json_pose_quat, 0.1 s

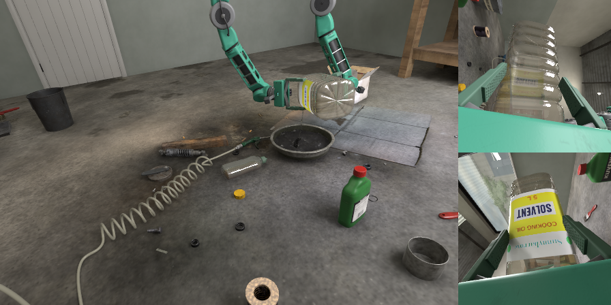R 217 36 385, 86 48 16, 20 -4 -98, 104. L 233 170 390, 73 -66 20, -25 1 97, 104. Base. Camera 1233 -409 772, -86 10 -51, 17 98 -9
{"right": {"position": [0.217, 0.036, 0.385], "rotation": [0.628, -0.580, 0.290, -0.430], "gripper": 0.104}, "left": {"position": [0.233, 0.170, 0.390], "rotation": [0.680, 0.598, 0.210, 0.368], "gripper": 0.104}, "base": [0.000, 0.000, 0.000]}

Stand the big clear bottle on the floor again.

{"right": {"position": [0.221, 0.047, 0.368], "rotation": [0.620, -0.600, 0.332, -0.381]}, "left": {"position": [0.232, 0.161, 0.369], "rotation": [0.668, 0.622, 0.248, 0.323]}}
